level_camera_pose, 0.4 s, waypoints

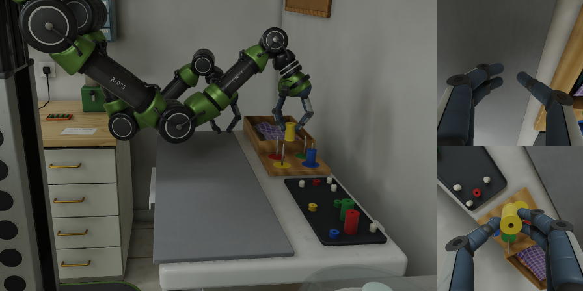R 213 352 1165, -1 100 0, -92 -1 39, 21, tips 0 -20 145, 12 19 147, -12 17 147. L 26 433 1380, 0 100 0, 99 0 13, 19, tips 0 18 145, 12 -17 146, -12 -17 146. Base. Camera 513, 1 34 94, 100 -2 0
R553588541499600500408499539021t500500500i500500500m500500500 L507608595500600500599500513019t500500500i500500500m500500500 B500500500

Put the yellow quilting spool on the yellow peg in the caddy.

R552591552500600501408500539007t500509497i500492497m500494498 B500501500
